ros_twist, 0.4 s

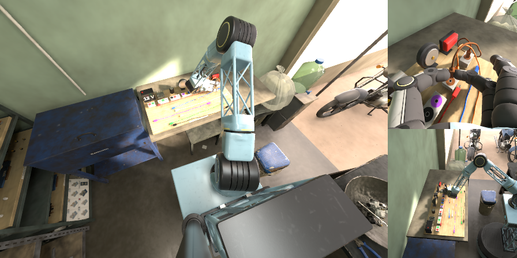R 840 -257 84, 49 -73 -48, -82 -57 3, 5, tips 0 -17 157, 30 90 178, 0 12 160, -30 90 178. Camera 4 181 848, 48 -17 -86, -33 -94 0

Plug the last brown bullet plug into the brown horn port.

twist: {linear: {x: -0.002, y: 0.002, z: -0.018}, angular: {x: 0.00, y: 0.00, z: 0.00}}
gripper: {position: 0.000}
thumb: {thumb_x: 0.000, thumb_y: 0.000, thumb_z: 0.000}
index: {index_x: 0.000, index_y: 0.004, index_z: -0.001}
middle: {middle_x: 0.000, middle_y: 0.000, middle_z: 0.000}
ring: {ring_x: 0.000, ring_y: 0.004, ring_z: -0.001}
